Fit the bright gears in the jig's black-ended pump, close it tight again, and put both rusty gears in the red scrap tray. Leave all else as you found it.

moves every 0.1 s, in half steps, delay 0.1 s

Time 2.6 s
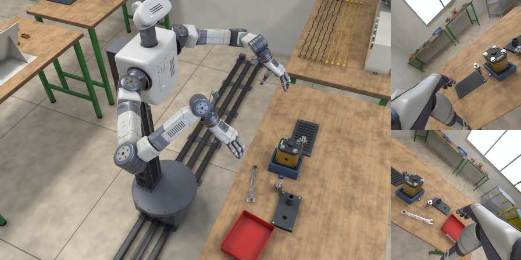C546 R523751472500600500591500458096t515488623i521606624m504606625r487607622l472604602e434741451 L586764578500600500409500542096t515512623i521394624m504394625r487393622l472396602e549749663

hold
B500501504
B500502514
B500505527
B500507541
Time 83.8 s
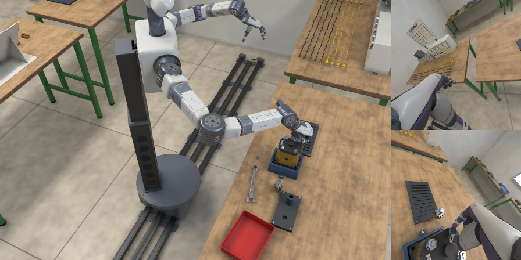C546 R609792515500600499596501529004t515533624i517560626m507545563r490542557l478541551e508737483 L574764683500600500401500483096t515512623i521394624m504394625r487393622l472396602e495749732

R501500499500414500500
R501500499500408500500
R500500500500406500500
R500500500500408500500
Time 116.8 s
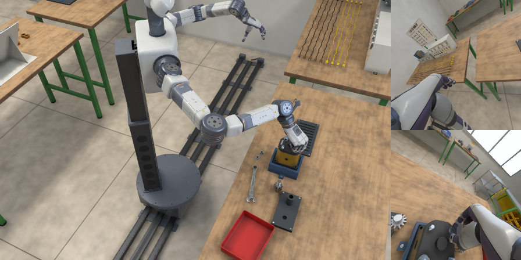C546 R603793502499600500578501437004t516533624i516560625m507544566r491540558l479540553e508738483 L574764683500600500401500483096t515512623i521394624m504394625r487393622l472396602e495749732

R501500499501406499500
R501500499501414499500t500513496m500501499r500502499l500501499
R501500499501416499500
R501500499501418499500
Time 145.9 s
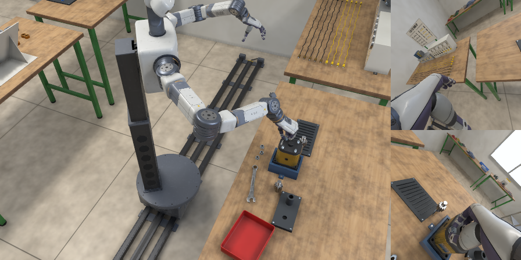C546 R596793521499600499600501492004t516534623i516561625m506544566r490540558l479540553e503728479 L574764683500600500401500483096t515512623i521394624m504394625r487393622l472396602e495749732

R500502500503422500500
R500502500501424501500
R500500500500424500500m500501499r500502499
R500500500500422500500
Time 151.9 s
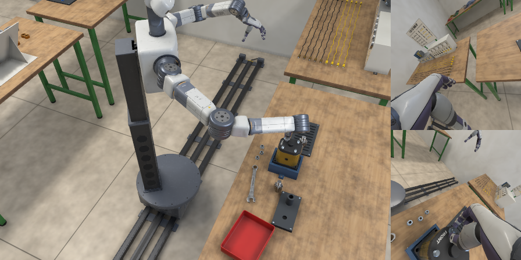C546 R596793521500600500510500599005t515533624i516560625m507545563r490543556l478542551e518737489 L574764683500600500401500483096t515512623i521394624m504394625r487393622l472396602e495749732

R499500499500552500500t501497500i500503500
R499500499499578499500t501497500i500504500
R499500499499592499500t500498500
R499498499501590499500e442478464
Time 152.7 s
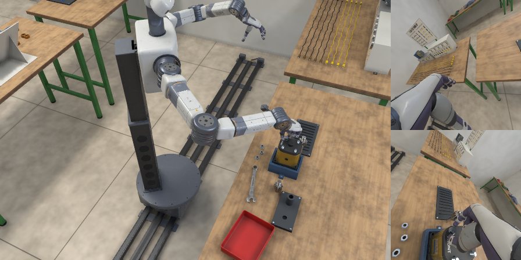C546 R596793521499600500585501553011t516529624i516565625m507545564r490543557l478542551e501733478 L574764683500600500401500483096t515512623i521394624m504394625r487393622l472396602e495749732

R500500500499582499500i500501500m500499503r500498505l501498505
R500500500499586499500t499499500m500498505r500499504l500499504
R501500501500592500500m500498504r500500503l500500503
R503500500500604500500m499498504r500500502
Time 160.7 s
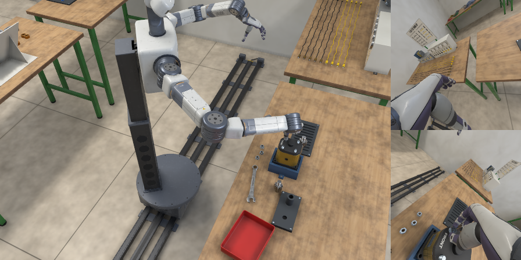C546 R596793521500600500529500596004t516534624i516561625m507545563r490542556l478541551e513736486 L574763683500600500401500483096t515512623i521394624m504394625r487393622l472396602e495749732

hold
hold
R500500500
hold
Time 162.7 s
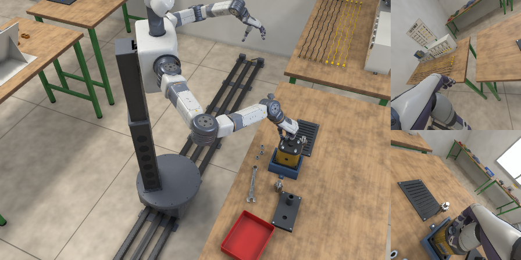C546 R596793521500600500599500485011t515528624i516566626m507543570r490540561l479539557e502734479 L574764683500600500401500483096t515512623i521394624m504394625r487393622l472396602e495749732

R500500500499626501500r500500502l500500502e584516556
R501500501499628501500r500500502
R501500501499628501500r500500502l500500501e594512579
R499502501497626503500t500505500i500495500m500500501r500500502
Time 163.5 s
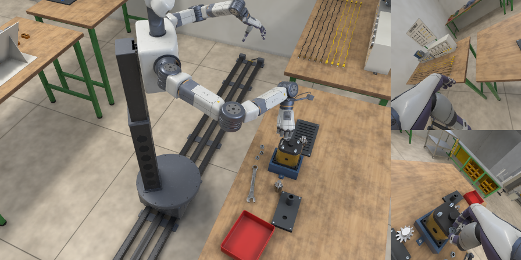C546 R596792521501600500486500401006t515532624i516562626m506543574r490540566l478539559e530739502 L574764683500600500401500483096t515512623i521394624m504394625r487393622l472396602e495749732

Rt502510497i502489496m500500497r500500497l501501498
R500500500500496500500t502514496i502486495
R500500500500468500500m500500497r500500497l501501497
R500500500500440500500i502486495m500500497r500500497
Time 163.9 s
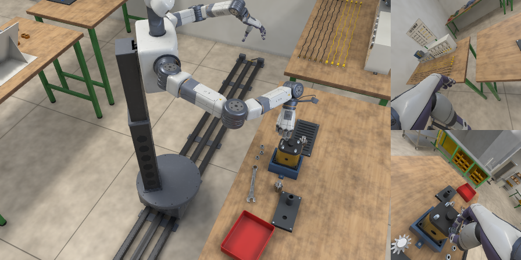C546 R596793521500600500473500404004t515533624i516560625m506543572r490540563l479540557e532738504 L574764683500600500401500483096t515512623i521394624m504394625r487393622l472396602e495749732

R500500500500408500500m500500497l500500498
R500500500500386500500t501514495m500500497r500500497l500500498e434480428
R500500500500374500500
R500500500500372500500m500500497r500501497l500501498
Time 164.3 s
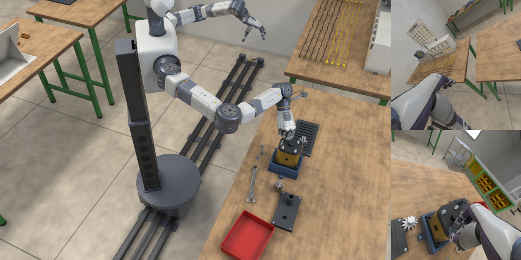C546 R596793521500600500528500404004t516533624i516560625m506544569r491540560l479540555e523736494 L574764683500600500401500483096t515512623i521394624m504394625r487393622l472396602e495749732

R500500500503374500500
R500500500503376500500m500500497l500501498
R500500500501386499500m500500497r499501498
R500500500501400499500
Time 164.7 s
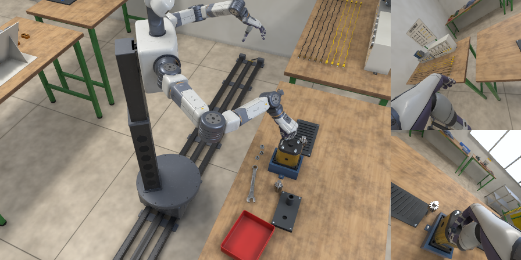C546 R596793521499600500592501460003t516534624i516560625m506544565r491541558l479541552e506734481 L574764683500600500401500483096t515512623i521394624m504394625r487393622l472396602e495749732

R500500500503408500500t500512496m500501498r499501499l500501499
R500500500503414500500e486490491
R500500500503420500500
R500500500501420499500
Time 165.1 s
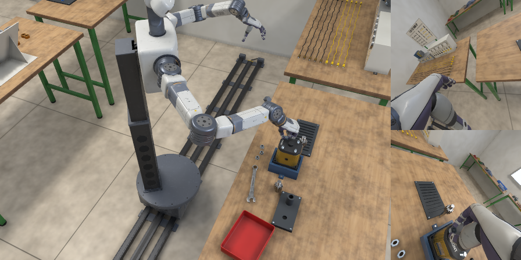C546 R596793521499600499597501524004t515534624i516560625m506545563r490542556l478542551e500732478 L574764683500600500401500483096t515512623i521394624m504394625r487393622l472396602e495749732

R500500500500418500500
R500500500500416500500
R501500501501412501500e548524529
R501500501501398501500
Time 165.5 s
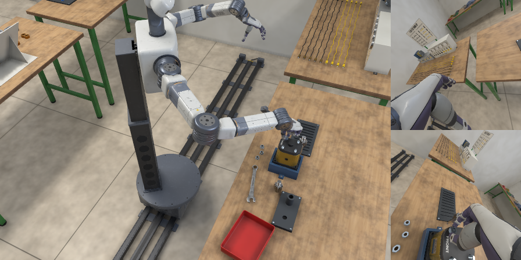C546 R596792521500600499570501571004t515534624i516560625m506545562r490542556l478542551e504733480 L574764683500600500401500483096t515512623i521394624m504394625r487393622l472396602e495749732

R500500500500392500500t500510497i501489496r500501500
R500498500501430499500t500503499i500496499
R500500500500484500500t500499500i500501500r500499500
R499500499499540501500t499497500i500504500r500499500
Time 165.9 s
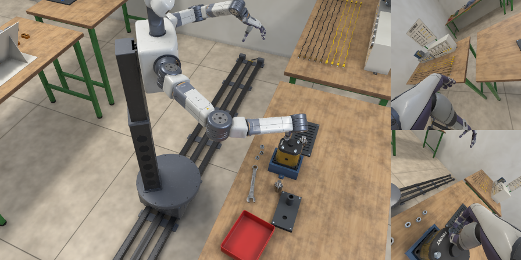C546 R596792521500600500518500598004t515533624i516560625m506545562r490542556l478542551e516738488 L574764683500600500401500483096t515512623i521394624m504394625r487393622l472396602e495749732

R499500499497576500500t499497500i500504500
R499500499499592499500i500503500
R500498500501592499500
R500498500501590499500i500501500m500500502r500500501l500499501
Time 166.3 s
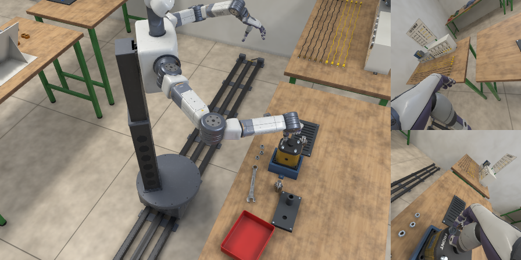C546 R596793521499600499546501589010t515530624i516564625m506545562r490542556l478542551e507736482 L574764683500600500401500483096t515512623i521394624m504394625r487393622l472396602e495749732

R499500501501586499500m500499502r500500502
R499500501499584499500t500499500m500499506l501498503
R499500501500584500500m500499504r500499505l501497503
R501498501500586500500i499500500m500500503r500499504l501498504
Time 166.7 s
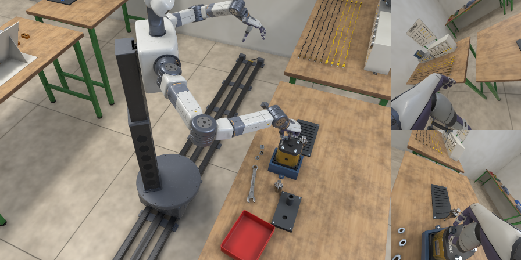C546 R596793521499600500591501540011t515529624i516566625m506544565r490541558l478541553e500734478 L574764683500600500401500483096t515512623i521394624m504394625r487393622l472396602e495749732

R501500499500588500500m500498504l500499505
R503500500499594499500r500500502l500501503
R501502501500608500500m500499503r500500502l500500503
R501500501500620500500r500500502
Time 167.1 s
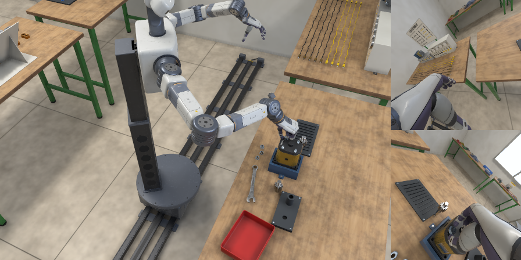C546 R596792521499600500598501482010t515528624i515566625m506541571r490540562l478539558e502735479 L574764683500600500401500483096t515512623i521394624m504394625r487393622l472396602e495749732

R500500500499626501500m500501502r500500502e587516559
R500500500499628501500t500499500r500500502
R501500501499628501500r500500502
R500500503497622503500t500504500i501495500m500502502e579518580
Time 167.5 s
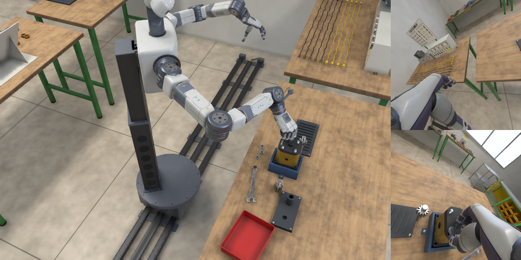C546 R596792521501600501553501415011t515528624i515566625m507542572r490540565l478539560e517738489 L574764683500600500401500483096t515512623i521394624m504394625r487393622l472396602e495749732

R497502503498604504500t500504500e565506571
R499500501500580503500t500504500i500494500e546494553
R499500501500552503500t500503500i500496500e528488534
R499500501500528503500t500503500i500499499e519482521
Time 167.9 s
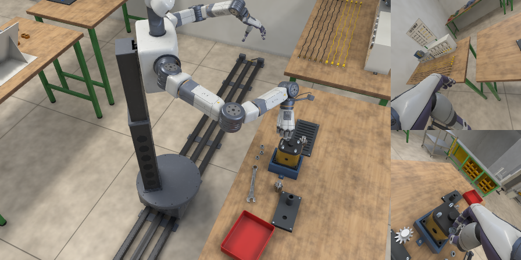C546 R596792521501600500490500401007t515531624i516562626m507544574r490540566l478539560e530740502 L574764683500600500401500483096t515512623i521394624m504394625r487393622l472396602e495749732

Rt501503499i501494498m500500499
R499500501500490500500t501508498i502489497m500500497r500500497l501501498
R500500500500462500500t501513496i502484495
R500500500500432500500t501512496m500500497r500500497l501501497
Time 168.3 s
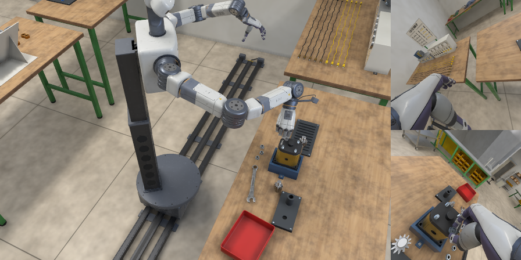C546 R596792521500600500472500404005t515532624i516561625m507544574r490540566l478539560e532738504 L574764683500600500401500483096t515512623i521394624m504394625r487393622l472396602e495749732

R500500500500404500500t501513496i503485495m500500497r500500497
R500500500500384500500m500500497r500500497l500500498
R500500500501376501500m500500497r500500497l500500498e418480423
R500500500501374501500m500500497r500500497l500500498
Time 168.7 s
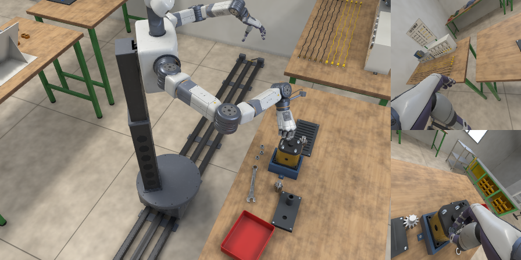C546 R596792521500600500533500406004t515533624i516560626m507544569r490540561l479540556e522736494 L574764683500600500401500483096t515512623i521394624m504394625r487393622l472396602e495749732

R500500500501372499500
R500500500501376499500m500500497r500501497l500501498
R499500501501390499500
R500500500503402500500m500500497l500501498
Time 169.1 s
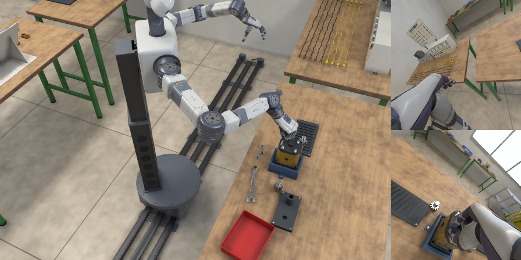C546 R596792521499600499593500464004t515533624i517560626m507544566r490541558l478540553e506733481 L574764683500600500401500483096t515512623i521394624m504394625r487393622l472396602e495749732

R500500500503410500500
R500500500503416500500m500501498r500501499l500501499
R500500500501418499500
R500500500501418501500e514498506
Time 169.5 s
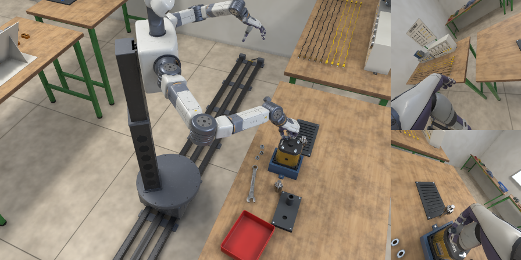C546 R596792521500600499597501526004t515533624i517560626m507545563r490541557l478541551e500733478 L574764683500600500401500483096t515512623i521394624m504394625r487393622l472396602e495749732

R500500500501418501500
R500500500500416500500
R500500500500410500500e546526529
R500500500500394500500
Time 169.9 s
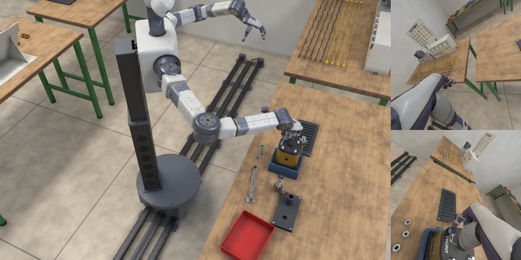C546 R596792521500600500568500573004t515533624i517560626m507545562r490542556l478542551e504733480 L574764683500600500401500483096t515512623i521394624m504394625r487393622l472396602e495749732

R500500500501394501500
R500500500501430501500
R499500501500472500500
hold
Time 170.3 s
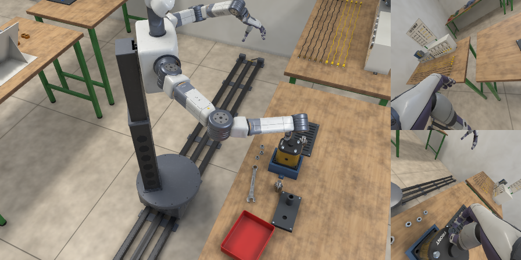C546 R596792521500600500515500599004t516533624i517560626m507545562r490542556l478542551e517738489 L574764683500600500401500483096t515512623i521394624m504394625r487393622l472396602e495749732

hold
R499500499500508500500t501512496i501487495r499501500
R500500500499520501500t501505498i500494498
R499500499499550501500t501500500i500501500r500499500
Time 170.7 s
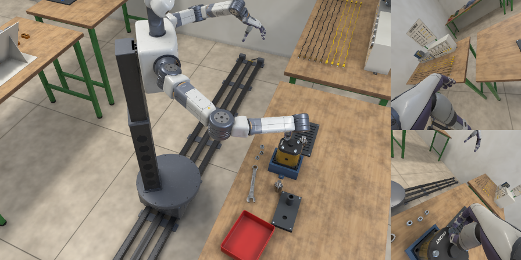C546 R596792521500600500510500599005t515533624i517559626m507545562r490542556l478542551e517738489 L574763683500600500401500483096t515512623i521394624m504394625r487393622l472396602e495749732

R500500497499576499500t501498500i501503500r501499500
R499500496500592497500t500496500i500505500
R499500499501594499500
R500498500501590499500t500498500
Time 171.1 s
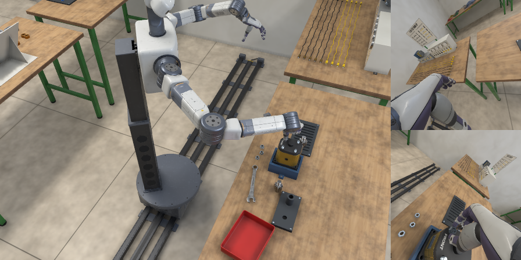C546 R596792521500600499553501585010t515530624i516563626m507545562r491542556l478542551e507737482 L574764683500600500401500483096t515512623i521394624m504394625r487393622l472396602e495749732

R501498501500586500500
R500498503500584500500i500501500m500500501r500500501l500500501
R499500501500584500500m500499505r499500503l501498503
R500500500500586497500i499501500m500498507r499499503l501497504
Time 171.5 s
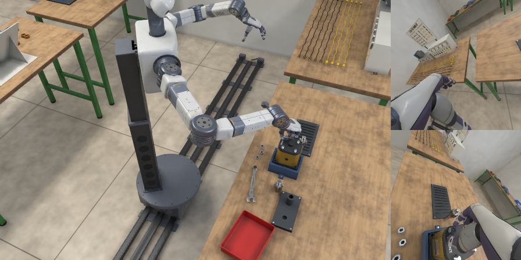C546 R596792521499600500592501540012t515528624i516565626m507545563r491542556l478542551e500734478 L574764683500600500401500483096t515512623i521394624m504394625r487393622l472396602e495749732

R501500499499588499500m500498508r500499506l500499504
R501500501500594500500m500498504r500499505l500500503
R501500501500606500500m499499503r500500504l500500503e555508531
R501500501500620500500m499500502r500500502
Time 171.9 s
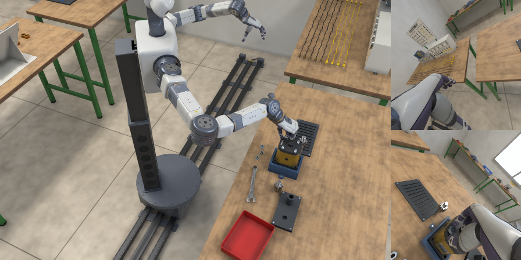C546 R596792521500600500598501482012t515528624i515566626m507542571r490540563l478540556e502735479 L574763683500600500401500483096t515512623i521394624m504394625r487393622l472396602e495749732

R503500500499628501500r500500502l500500502
R501502501499630501500
R501502501497630503500m500501501l501500501e589520579
R499502501497624503500t500504501i500494500m500501502l501499501
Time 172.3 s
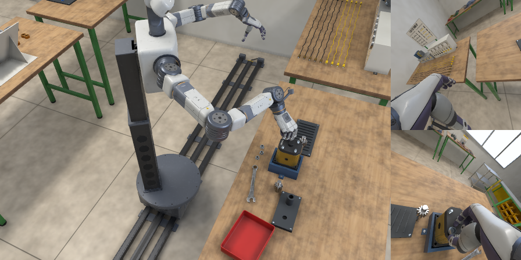C546 R596792521500600501562501421012t515528624i515566626m506542573r490540565l478540559e517738489 L574764683500600500401500483096t515512623i521394624m504394625r487393622l472396602e495749732

R499500501498604504500e564506569
R497500503500578503500t500505500i501494500e543492550
R499498501500550503500t500502499
R499500501500528503500t500506498i501493498m500500499r500500499l500500499e515484519
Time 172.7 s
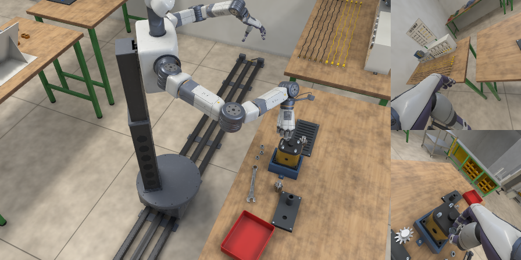C546 R596792521500600500484500401006t515531625i515562626m506543574r490540566l479539560e530740502 L574764683500600500401500483096t515512623i521394624m504394625r487393622l472396602e495749732

Rt501511497i501488496m500500497r500500497l500500497
R499500501500490500500t501514496i502485495l501500497
R499500501500462500500t502514496i502486495m500500497r500500497
R499500501500434500500t502514496i503485495m500500497r500500497l501501497
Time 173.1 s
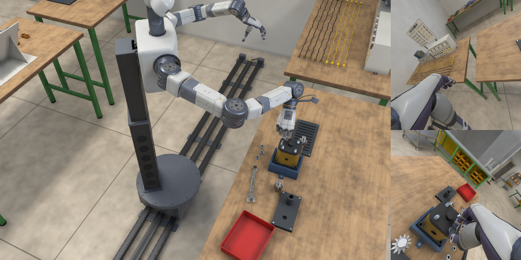C546 R596792521500600500474500403004t515533624i516560626m506543572r490540563l479539557e532738504 L574764683500600500401500483096t515512623i521394624m504394625r487393622l472396602e494749732

R500500500500404500500m500500497
R499500499501384499500t500514496m500500497r500500497l500500498e432478426
R499500499501374499500m500500497r500500497l500500498
R500500500501372501500
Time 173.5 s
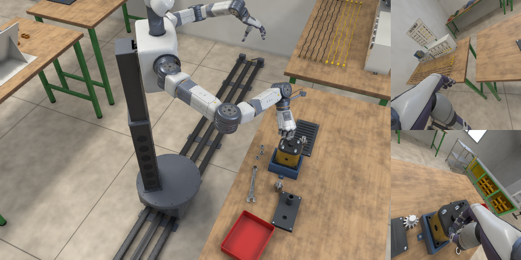C546 R596792521500600500533500405004t516533624i517560626m506544569r490540560l479540554e523735494 L574764683500600500401500483096t515512623i521394624m504394625r487393622l472396602e494749732

R500500500501374501500m500500497r500501498l500501498
R500500500501378499500
R500500500501388499500m500500497l500501499
R500500500501402499500t501513496m500501498r499501499l500501499
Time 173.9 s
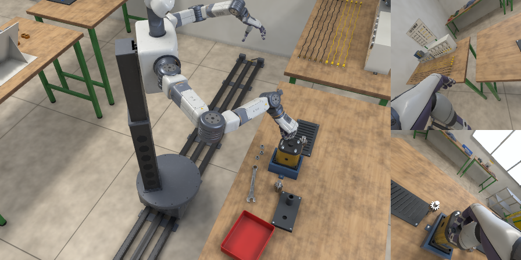C546 R596792521499600500589501454003t516534624i517560626m506544566r491541558l479540552e506733481 L574763683500600500401500483096t515512623i521394624m504394625r487393622l472396602e495749732

R501500499503410500500e474490486
R501500499503414500500
R500500500503420500500r500502499
R500500500501422499500
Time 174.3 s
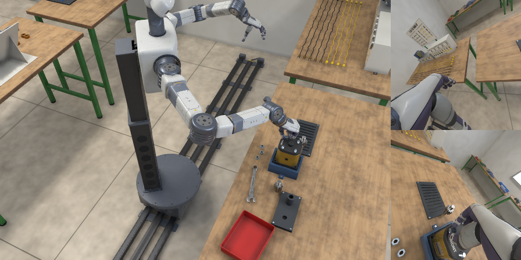C546 R596792521499600499596501527004t516534624i517560626m506545563r490542557l478541551e500732478 L574763683500600500401500483096t515512623i521394624m504394625r487393622l472396602e495749732

R500500500500418500500
R500500500500416500500
R500500500500408500500
R500500500500394500500e573528547
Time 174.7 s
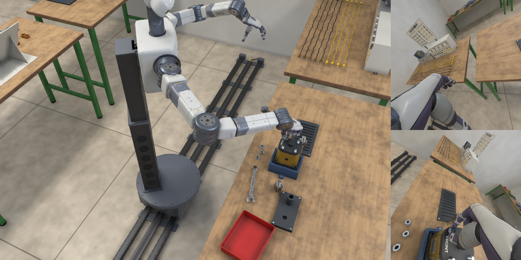C546 R596792521500600499568501573004t516534624i517560626m506545563r490543556l478541551e504734480 L574764683500600500401500483096t515512623i521394624m504394625r487393622l472396602e495749732

R500500500501396501500t501508497i501490496
R501502501501440501500t500502499i500497499
R500502500500496500500t500499500i500502500
R499500499499550499500t499497500i500504500
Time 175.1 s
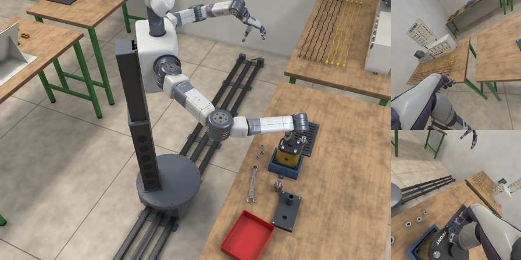C546 R596792521499600500514500599005t517532624i516560625m506545563r490543556l478541551e517738489 L574764683500600500401500483096t515512623i521394624m504394625r487393622l472396602e495749732

R497500497500580500500t499495500i500507500m500500501r500499501l500500501
R499500499500594500500t499495500i499505500m500500502r500498504l500500503
R500500500500594500500t499498500i499502500m500498507r500499503l500499503
R500500503500590497500m500498508r500499506l501498505
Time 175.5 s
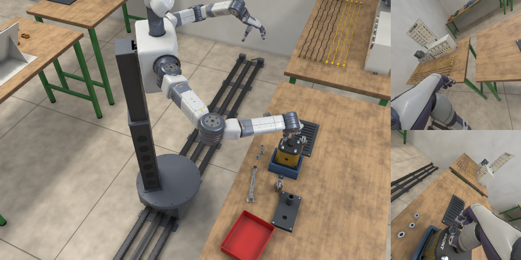C546 R596792521499600500549501587012t516528624i516566626m506545564r490542557l478541552e507736482 L574763683500600500401500483096t515512623i521394624m504394625r487393622l472396602e495749732

R500498503500586497500m500500506l500499503
R499498501501582499500m500501504r500500504l500500503
R500500500500584500500r500500502l500500502
R500502500500586500500m500500502r500500502
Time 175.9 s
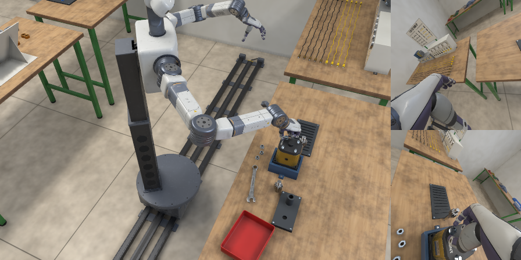C546 R596792521500600500593500538013t515527624i516567626m506543572r490541563l478540557e500734478 L574764683500600500401500483096t515512623i521394624m504394625r487393622l472396602e495749732

R501500501500588500500
R500500500500596500500r500499501l501500501
R500500500500610500500r500499501
R500500500499622501500e576516547
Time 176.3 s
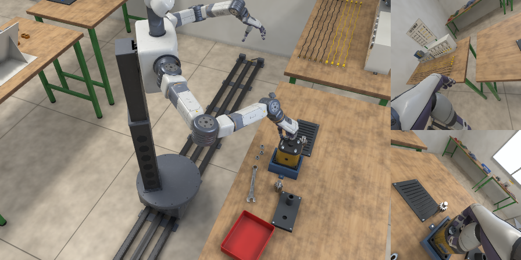C546 R596792521499600501598501478013t515527624i516567626m506543574r490541565l478540559e503735479 L574764683500600500401500483096t515512623i521394624m504394625r487393622l472396602e495749732

R501500501499628501500
R501500501499630501500e597514576
R501502501499630501500
R500500503497620503500t500505500i500495500
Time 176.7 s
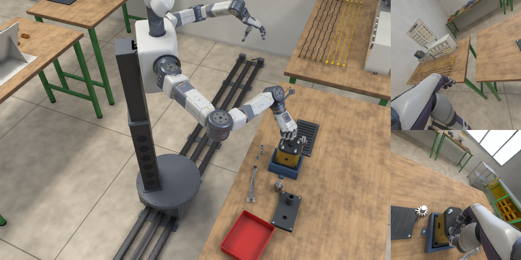C546 R596792521501600501549501413013t515527624i516566626m506543574r490540566l479540559e518738490 L574764683500600500401500483096t515512623i521394624m504394625r487393622l472396602e495749732

R497502503498600504500e564502569
R497500503498574504500t500505500i500495500e542482548
R499498499500548503500t500505500i500499500
R497500500500526503500t500504498i500494498e512488516
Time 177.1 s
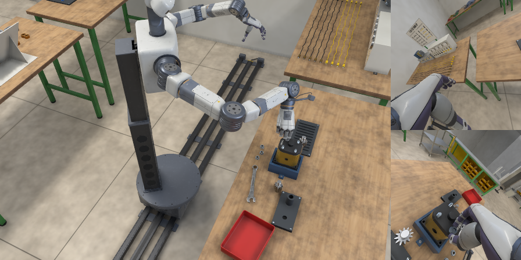C546 R596792521501600500488500401007t515531625i516563626m506543574r490540566l479540559e530739502 L574764683500600500401500483096t515512623i521394624m504394625r487393622l472396602e495749732

Rt501507497i501491497m500500497r500500498l500500498
R500500500500502500500t500508497i501491497r500500497
Rt501511497i502490497m500500497r500500497l500500497
Rt501512497i502489497m500500497r500500497
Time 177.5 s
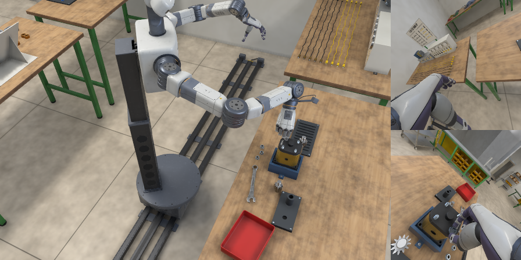C546 R596792521500600500471500404004t515533624i516560625m506543572r490540564l479540558e532737505 L574764683500600500401500483096t515512623i521394624m504394625r487393622l472396602e494749732

Rt502513497i502488497m500500497r500500497l500500498
R500500500500498500500t502513496i502487496m500500497r500500497l501501498
R500500500500492500500t502513496i502486495m500500497r500500497l501501498e497490494
R500500500500470500500e488480481
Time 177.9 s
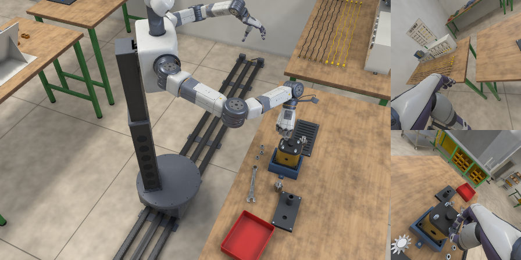C546 R596792521500600500472500404004t515533624i516560626m507544568r490540561l479540555e532737505 L574764683500600500401500483096t515512623i521394624m504394625r487393622l472396602e494749732

R500500500500444500500m500500497r500501498l500500498
R501500499500412500500
R501500499501388499500
R501500499501376499500m500501498r499501498l500501499
